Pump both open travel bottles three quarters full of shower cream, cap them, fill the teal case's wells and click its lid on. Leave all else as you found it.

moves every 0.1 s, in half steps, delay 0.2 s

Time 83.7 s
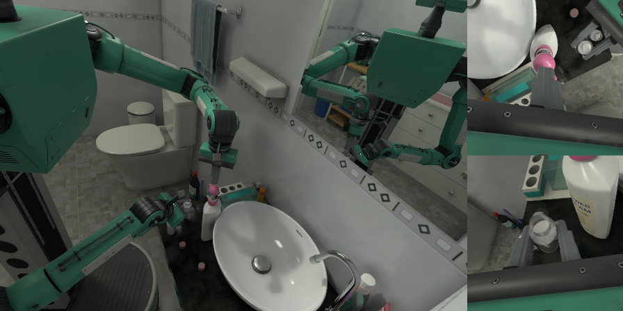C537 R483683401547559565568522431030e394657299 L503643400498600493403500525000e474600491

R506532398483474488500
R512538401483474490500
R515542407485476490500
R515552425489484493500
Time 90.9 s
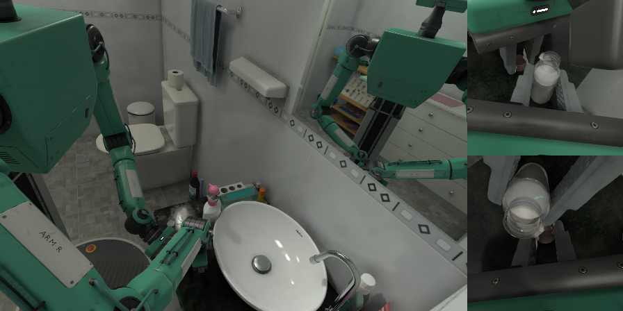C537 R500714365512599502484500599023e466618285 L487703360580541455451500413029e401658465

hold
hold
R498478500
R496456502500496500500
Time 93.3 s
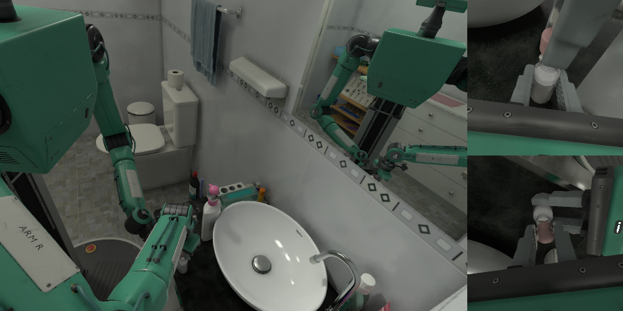C537 R484691362506599511411500546023e470599272 L487703360580541455451500413029e401658465

R500510498
R500510500
R498510502
R498510502
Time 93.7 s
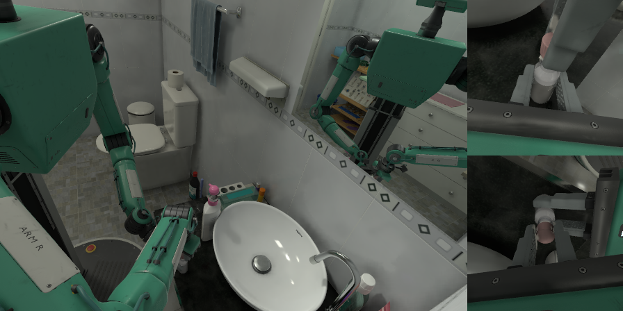C537 R485693361506599511411500546023e470599272 L487703360580541455451500413029e401658465

R498510502
R498510500
R498510500
R500510502
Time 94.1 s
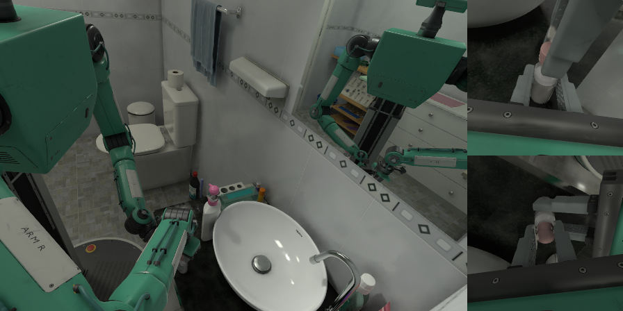C537 R485695362506599511411500546023e470601272 L487703360580541455451500413029e401658465

R500510502
R498498500
R498498500
hold
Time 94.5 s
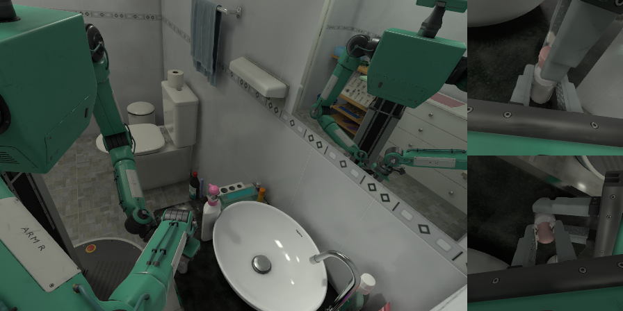C537 R485696362506599511411500546023e470601273 L487703360579541455451499413029e401658465

hold
hold
hold
hold
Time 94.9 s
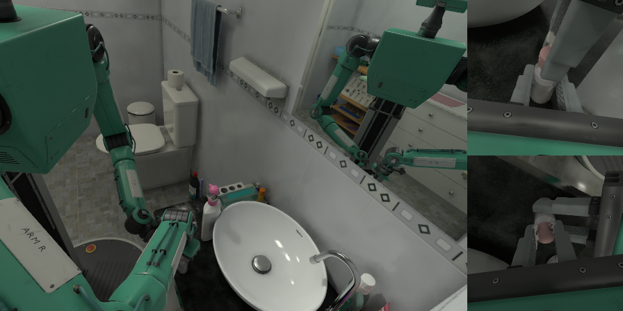C537 R485696362506599511411500546023e470601273 L487703360579541455451500413029e401658465

hold
hold
hold
R498498502498518502500
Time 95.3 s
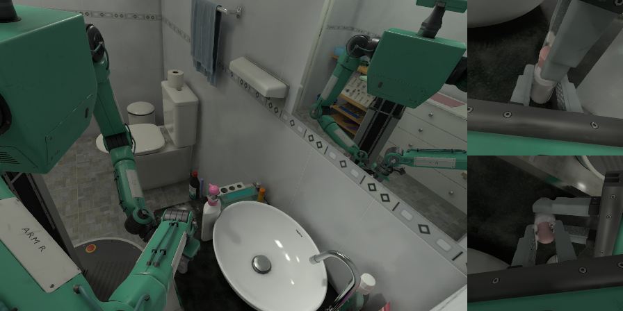C537 R485696362506599511411500546023e470601273 L487703360579541455451500413029e401658465

R498498502498540502500
R498498502500560502500 L498498502500498500500
R498500502500574502500
R498500504500590502500 L498498500500494498500
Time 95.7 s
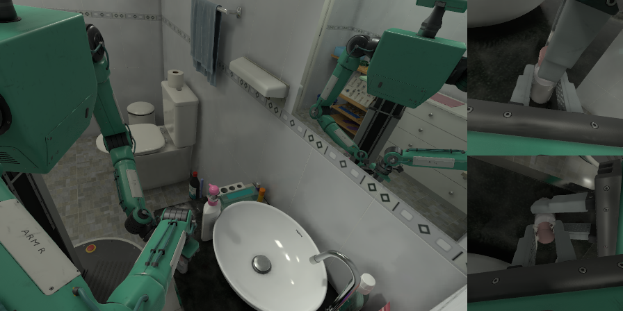C537 R485696362507599509421500562023e469603273 L487703360579541455451499413029e401658465

R498498504498600500500 L498498500500492498500
R497498506500604500500 L498498500500490498500
R499498506500604500500 L498498500500490498500
R499498506500604500500 L498498500500488500500
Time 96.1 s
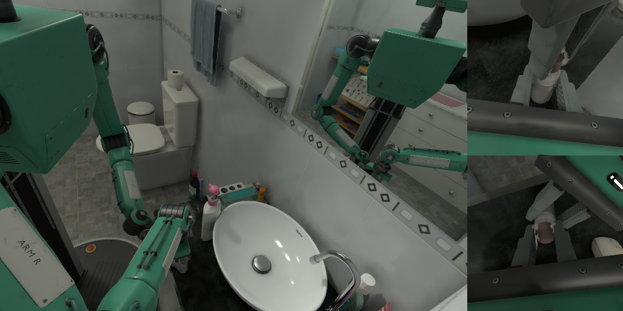C537 R484696362512599501485500599023e463613274 L487703360582541460456499410029e399659463

R501498506500604500500 L498498500500486500500
R501498506502602500500 L498498500500484498500
R501498506502600500500 L498498500500484498500
R501498506500598500500 L496498498500484500500
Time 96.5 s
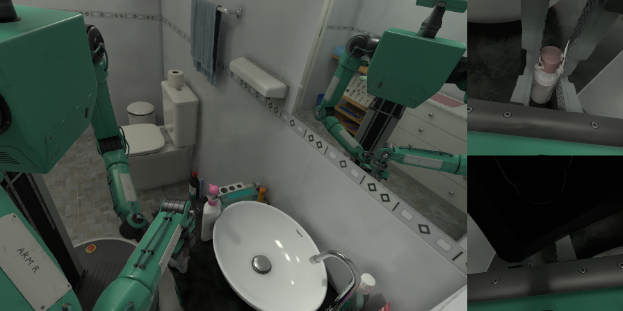C537 R484697362510599494548501588023e459620277 L487703361585541467464499407029e397659459

R503498506500598500500 L496498500500482500500
R503498506500598498500 L496498500500482498500
R503498506502598498500 L496498498502482498500
R504498504502598498500 L494498497500482498500
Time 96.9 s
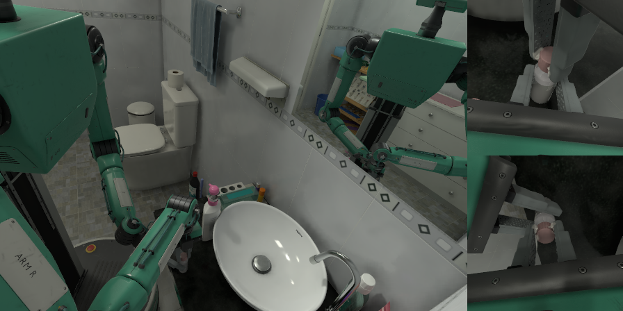C537 R485697362503599488594502535023e454628281 L487703361588541478476499403029e393660453

R505498505500598498500 L494498497500482500500
R505496507500598498500 L494498497500484500500
R507496507502598498500 L494498499502484500500
R505496505502600498500 L492498499502484498500
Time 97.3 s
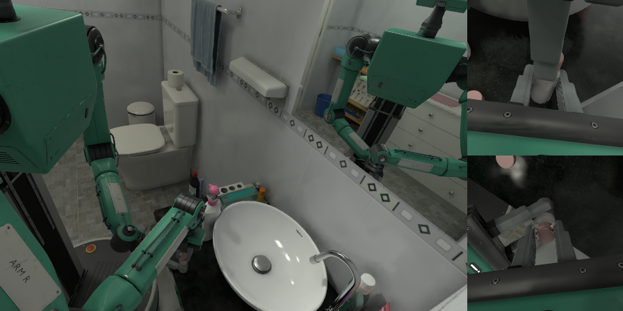C537 R485697362495599488594501467023e447636286 L487703361591541490490499401029e391660446

R505496505500600496500 L492498497500486498500
R506496503500602496500 L492498497500488498500
R505496505500604498500 L492498499502488500500
R506496503500606498500 L490498497502490500500
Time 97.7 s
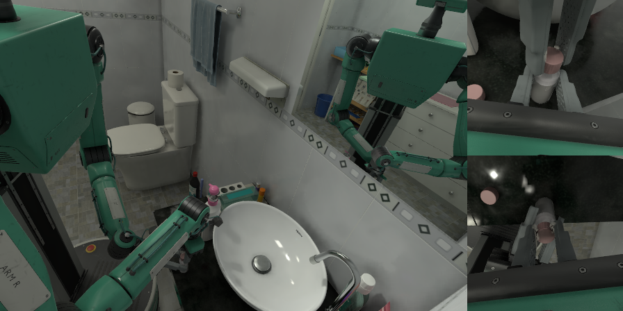C537 R485697362489599494549500413023e439643289 L488703362591541501501499400029e390659439

R506496503500608498500e449530526 L490500497500490500500
R506496503500610496500 L490500497500494498500
R505494505500610496500 L492498499502496498500
R505494505500606496500
